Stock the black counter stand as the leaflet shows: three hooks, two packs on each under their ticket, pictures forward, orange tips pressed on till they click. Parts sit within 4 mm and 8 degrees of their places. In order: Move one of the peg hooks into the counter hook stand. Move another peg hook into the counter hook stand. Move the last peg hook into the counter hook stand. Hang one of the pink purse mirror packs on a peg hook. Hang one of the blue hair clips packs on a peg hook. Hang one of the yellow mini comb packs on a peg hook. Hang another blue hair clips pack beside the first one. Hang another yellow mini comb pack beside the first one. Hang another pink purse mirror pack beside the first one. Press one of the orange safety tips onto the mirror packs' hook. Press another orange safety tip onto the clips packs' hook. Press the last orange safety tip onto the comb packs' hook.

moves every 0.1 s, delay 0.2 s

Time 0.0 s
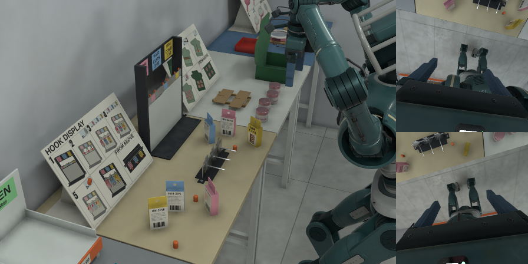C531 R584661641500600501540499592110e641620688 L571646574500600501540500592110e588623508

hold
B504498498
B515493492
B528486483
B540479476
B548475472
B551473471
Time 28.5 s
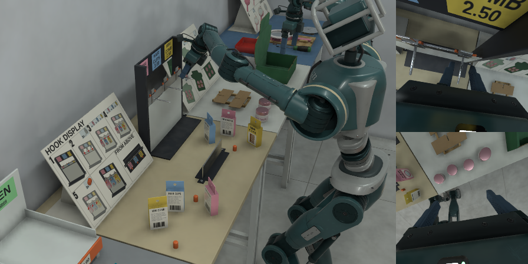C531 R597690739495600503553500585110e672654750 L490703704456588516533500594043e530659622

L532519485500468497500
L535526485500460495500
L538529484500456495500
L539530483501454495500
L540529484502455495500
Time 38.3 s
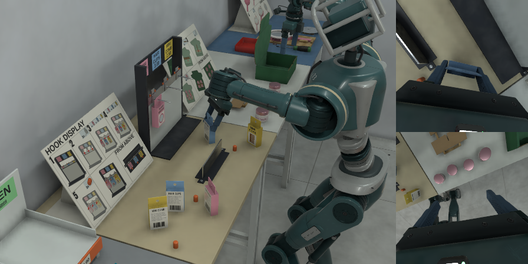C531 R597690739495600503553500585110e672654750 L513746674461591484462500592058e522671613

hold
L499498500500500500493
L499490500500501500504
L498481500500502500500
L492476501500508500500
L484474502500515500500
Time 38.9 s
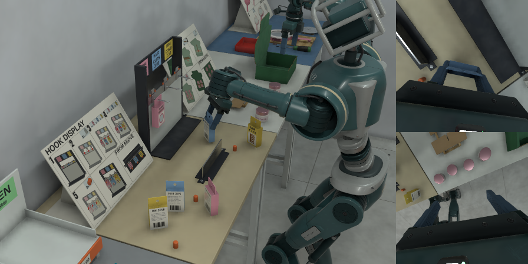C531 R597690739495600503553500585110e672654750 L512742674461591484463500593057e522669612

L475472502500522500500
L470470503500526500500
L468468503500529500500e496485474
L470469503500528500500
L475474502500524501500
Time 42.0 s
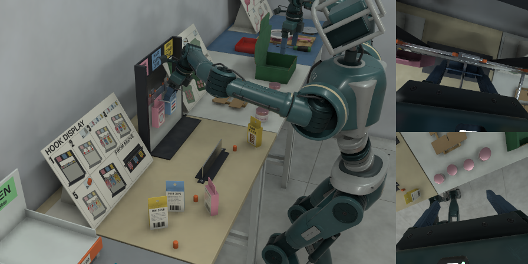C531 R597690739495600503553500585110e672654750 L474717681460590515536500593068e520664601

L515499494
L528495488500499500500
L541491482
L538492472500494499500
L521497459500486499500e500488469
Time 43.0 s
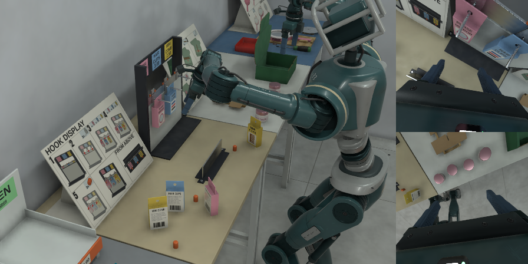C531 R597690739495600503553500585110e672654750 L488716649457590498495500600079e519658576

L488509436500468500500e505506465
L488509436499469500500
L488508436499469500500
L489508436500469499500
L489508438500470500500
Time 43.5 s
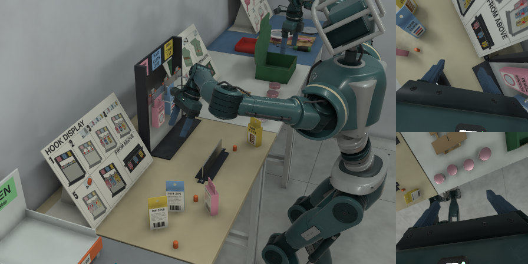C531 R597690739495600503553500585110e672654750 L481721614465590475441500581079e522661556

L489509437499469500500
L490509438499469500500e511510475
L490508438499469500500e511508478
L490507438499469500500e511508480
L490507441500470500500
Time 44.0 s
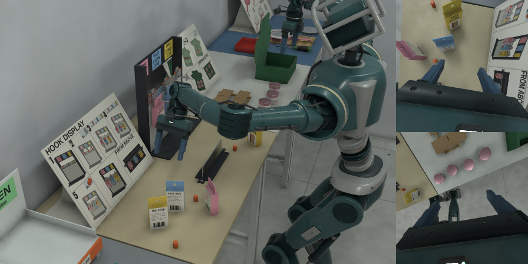C531 R597690739495600503553500585110e672654750 L476725580485591460406500535079e528667541

L491508444500472500500
L492507451499476500500
L493505460499480501500
L495504471500485501500
L497502481500490500500
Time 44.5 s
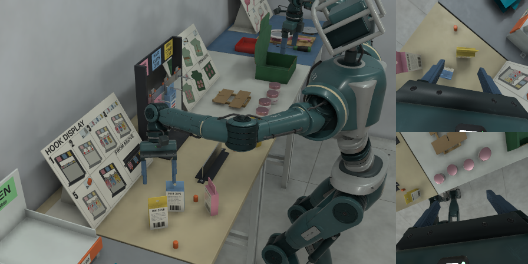C531 R597690739495600503553500585110e672654750 L471729550507591459401500484079e532672535

L498501489499495500500
hold
L500500500500500500500
hold
L500500500
L500505499
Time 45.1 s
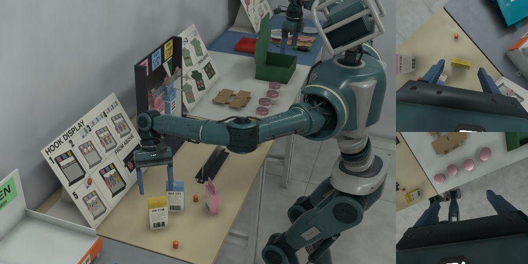C531 R597690739495600503553500585110e672654750 L471730546510591459403500477079e532672535

L500514497
L501524496
L501530495
L501530495500501501500
L501525496
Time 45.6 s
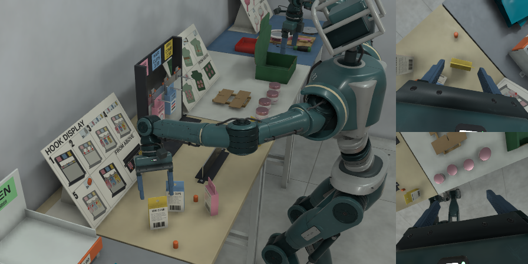C531 R597690739495600503553500585110e672654750 L471737545510591459403500477079e532675535

L501516498501501500473
L500507499
L500501500500500500500
L500500500
hold
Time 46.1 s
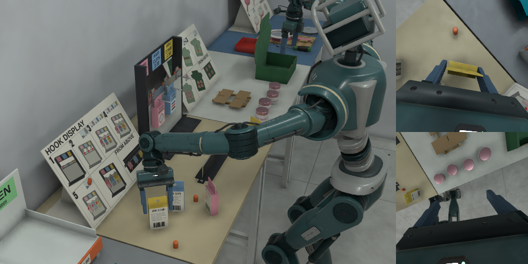C531 R597690739495600503553500585110e672654750 L471746543509591459402500478060e532677534

hold
L500494500500500500493
L500483500500500500504
L500466500
L500450500
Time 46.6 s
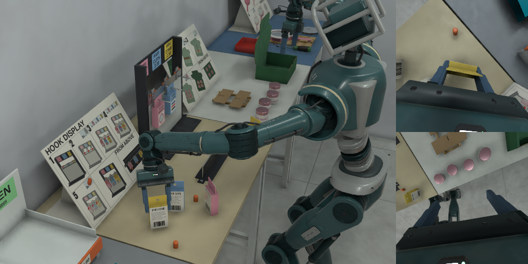C531 R597690739496600503553500585110e672654750 L471743543509591459402500478057e532676534

L500440504500501500500
L501438509499503500500
L505450524499510500500
L510473544499518499500
L513491558499524499500
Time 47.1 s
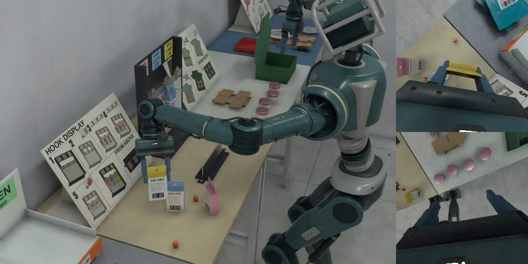C531 R597690739495600503553500585110e671654750 L472714548506591459401499485057e534671533

L514499563500526499500e492491513
L516502565501527499500e490489517
L516502565501526500500e488489522
L515503567501527500500e486490527
L515503566500527499500e485490532
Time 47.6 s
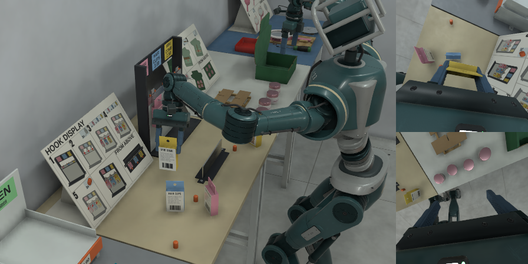C531 R597690739496600503553500585110e671654750 L480712582486590460405500532057e529665541

L515503566500527499500e486489534
L515502566501526500500e487491537
L515502567501527500500e489490539
L516502566500527499500
L516502566500527499500
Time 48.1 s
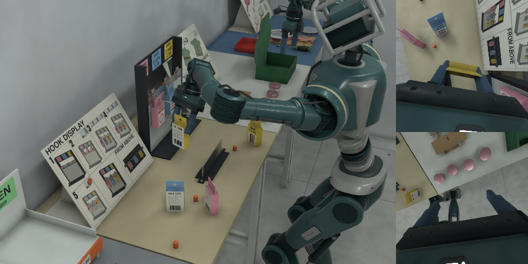C531 R597690739496600503553500585110e671654750 L488713618468590471433500574057e521660560

L516502567501527500500
L515502567501527500500
L516502568501527500500
L516502567501527500500
L516501568501527501500e506499546
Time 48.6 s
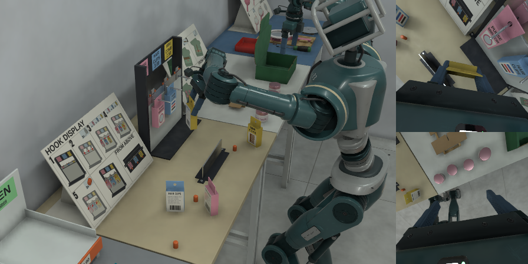C531 R597690739496600503553500585110e671654750 L496714654459591490477501597057e519658585

L517501567500527501500
L517501566500526500500
L512502561501524500500
L503502552501519500500
L492502538501513500500
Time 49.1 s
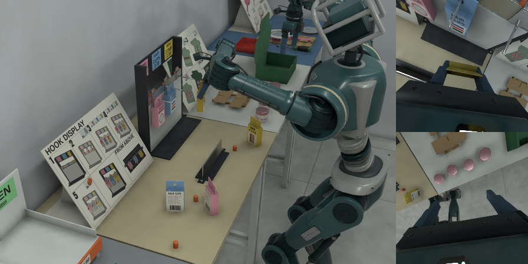C531 R597690739495600503553500585110e671654750 L505715690459591510525501597057e523660609

L482503522
L481502510501501501500
L489501503
L497500500
hold
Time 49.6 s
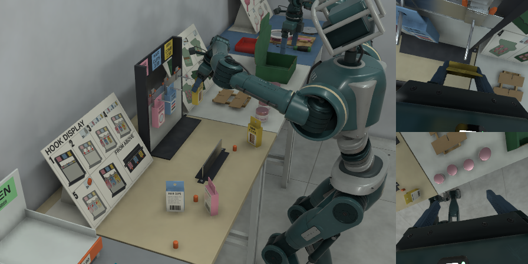C531 R597690739496600503553500585110e671654750 L500716701460590515536500593057e526664618

hold
hold
L495500502
L490501504
L489501504501500500500
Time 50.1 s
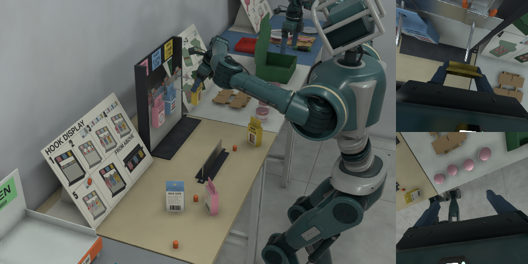C531 R597690739495600503553500585110e671654750 L499716701460590515536500593057e526664618

L490500504
L487500505
L485500506
L482500507
L481499508
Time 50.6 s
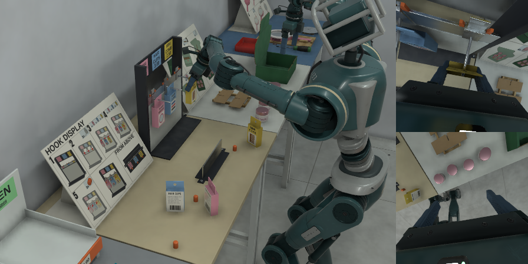C531 R597690739495600503553500585110e672654750 L491717704460590516536500593057e527666621

L483500507
L486501505
L492500503500500501500
hold
hold
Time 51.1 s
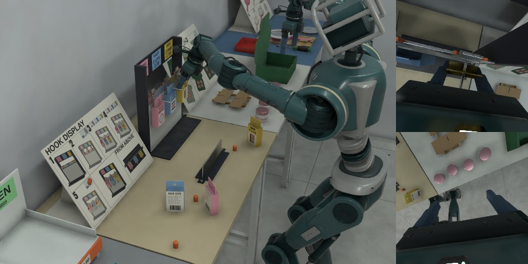C531 R597690739495600503553500585110e671654750 L484717707460590516536499593057e531669627

L499500500
hold
hold
L501500500
L502500499500500500511
hold
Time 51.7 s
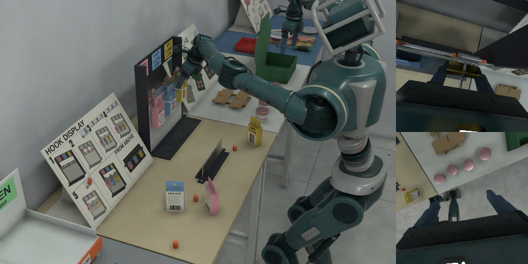C531 R597690739495600503553500585110e671654750 L484717707459590516536500593057e531669627

hold
hold
L501500500500500500511
L510499497
L521497492
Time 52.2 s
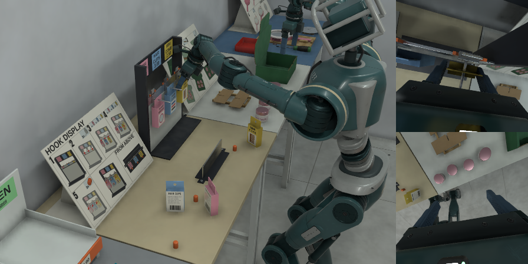C531 R597690739495600503553500585110e671654750 L484717707459590516536500593072e530669626

L535493485
L542492477500498499500
L530495463500491499500
L512501449499482499500
L497506440499477499500
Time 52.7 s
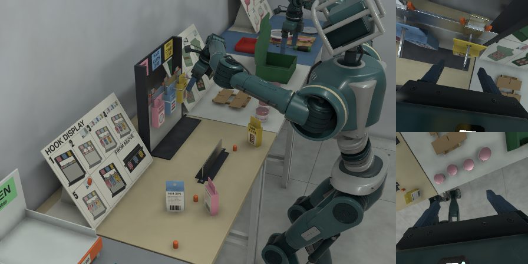C531 R597690739495600503553500585110e672654750 L500714699459590515534499594079e524662613

L491508436499474499500
L489508434499473499500
L489508435499473499500e493497459
L489508435499473500500
L489508434500472500500
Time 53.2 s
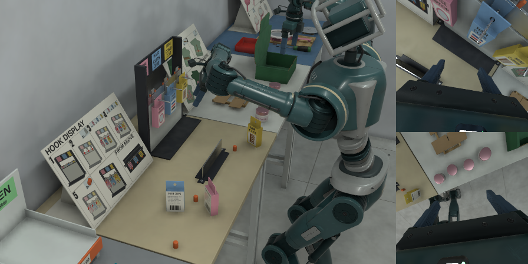C531 R597690739495600503553500585110e672654750 L497717666457590496490500600079e519660591

L489508435500473499500
L489508435499473499500
L490508436499473500500
L491508436499473500500
L491508436500473499500e509507460
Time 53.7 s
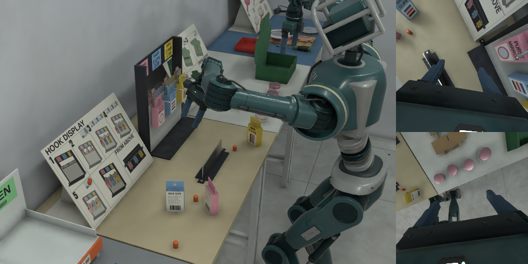C531 R597690739495600503553500585110e672654750 L492721631465590476443500582079e519663568

L491508436500473500500e512507459
L491508437499474500500
L491508437499473500500
L491508439500474500500
L492507443500476500500
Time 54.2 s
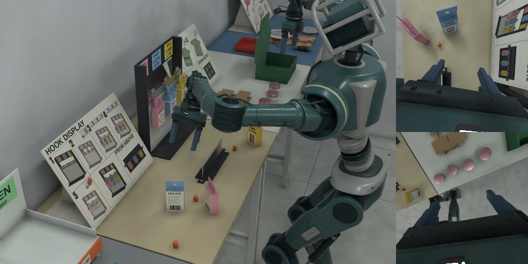C531 R597690739495600503553500585110e672654750 L487726597481591462411500545079e525668546

L494506450500479500500
L495505461499483500500
L496503473499488500500
L497502483500492500500
L499501492
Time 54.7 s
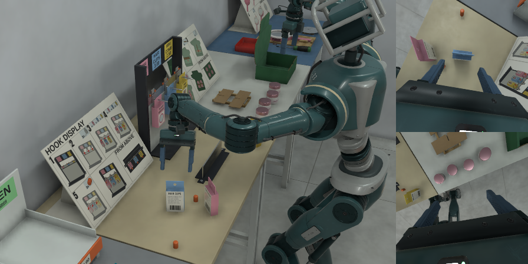C531 R597690739495600503553500585110e672654750 L484729570497591458400500507079e532673534

hold
hold
hold
L500509498
L500519496
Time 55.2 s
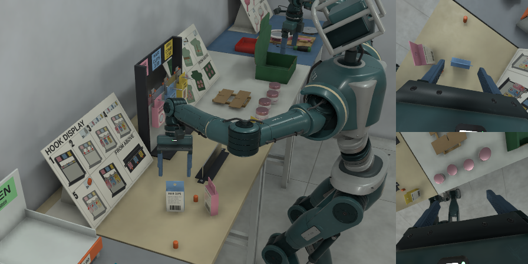C531 R597690739495600503553500585110e672654750 L483730567499591458400500503079e533674533

L500528495
L500531495500499500500e499503501
L500528495
L500521496500500501473
L501512498
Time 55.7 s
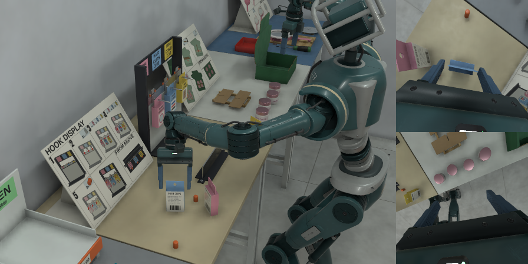C531 R597690739495600503553500585110e672654750 L483743564500591458400500502079e532676533

L501504499
hold
hold
hold
L500498501
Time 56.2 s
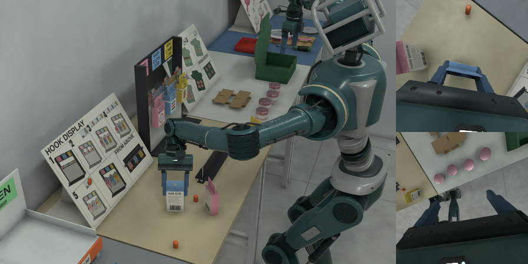C531 R597690739495600503553500585110e672654750 L483746564499591458400500502057e533677533

L500490501500500500493
L500481504500502500504
L500481515500508500500
L500485528500514500500
L501488542500521499500
L502488551500526499500
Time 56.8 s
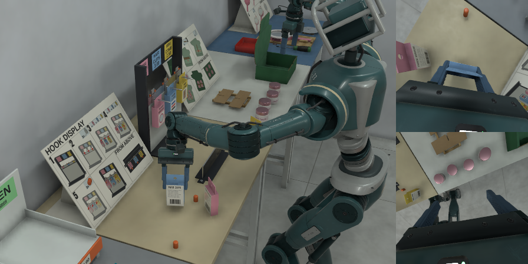C531 R597690739495600503553500585110e672654750 L483740568495591458400499510057e532675535

L503488558500529500500e484487528
L503487562500531500500e484485532
L502487562500531500500e485487533
L503487563501531500500e487488534
L503487563501532499500
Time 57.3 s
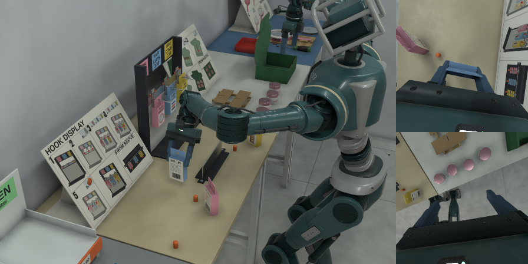C531 R597690739496600503553500585110e671654750 L484733598475590465418500558057e523668550

L503486564500532500500
L504487564500531500500
L504487564501531500500
L504486565501532500500
L504487564500532500500
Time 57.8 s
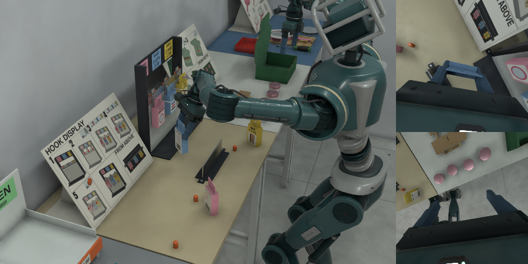C531 R597690739496600503553500585110e671654750 L486725636460591487470501595057e518664570

L505488562500530500500e500493535
L505488557501528500500
L504489547501523500500
L503492536501518500500
L502495525501513500500
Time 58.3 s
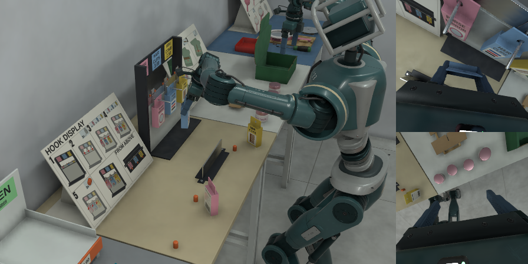C531 R597690739495600503553500585110e672654750 L489719665458591507519501598057e518661588

L501497516500508500500
L500498508500504500500
hold
hold
L500500499
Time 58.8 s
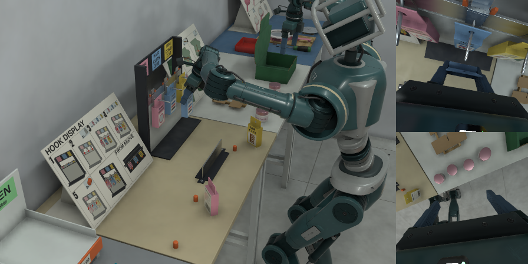C531 R597690739495600503553500585110e672654750 L490717675461591515536500593057e518662592

hold
L497500501500500501500
L493500502
L490501503501500501500
L490501503
